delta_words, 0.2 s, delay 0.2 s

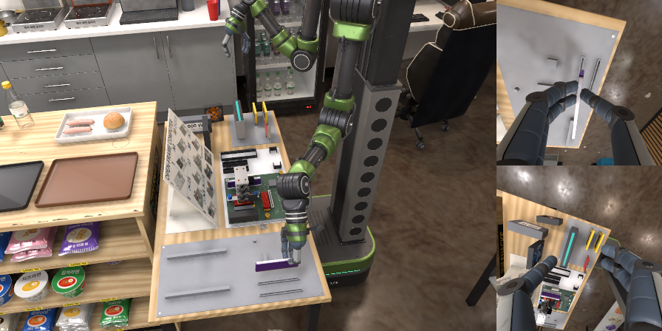R -81 723 1607, 0 100 0, 86 0 51, 65, tips 0 -42 145, 12 40 146, -12 40 146. L 86 958 678, -11 99 -6, 20 -4 -98, 1, tips 0 9 145, 12 -9 147, -12 -9 147. Base. Camera 1068, -3 65 76, 100 4 0

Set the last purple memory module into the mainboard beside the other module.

R right 0 tipaway 0 open 1t500500500i500500500m500500500 L left 34 up 98 away 47 tipnear 7 ccw 4 tipleft 10 close 1t500485492i500513494m500512494 B500500500
